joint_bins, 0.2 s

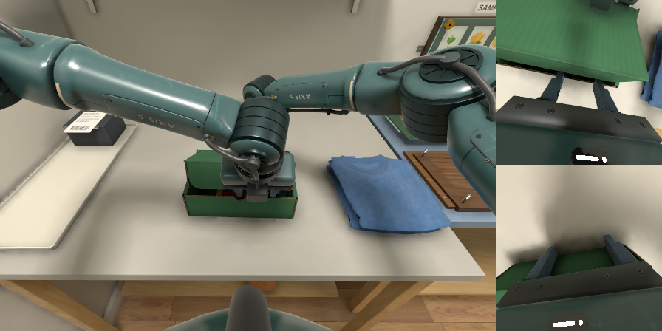R joints 100 2 -122 57 -68 66 51, 587 -25 23, 11 1 -99, -3 -100 -1, 90. L joints 108 12 -104 113 -101 77 100, 413 -15 97, 40 -1 -92, -3 -100 0, 55. Torso joints 280. Base. Head 0 42. Camera 112 0 435, 74 0 -67, 0 -100 0

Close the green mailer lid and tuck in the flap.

131 129 124 136 121 119 138 210 123 128 128 123 135 127 123 128 128 128 128 128 128 128
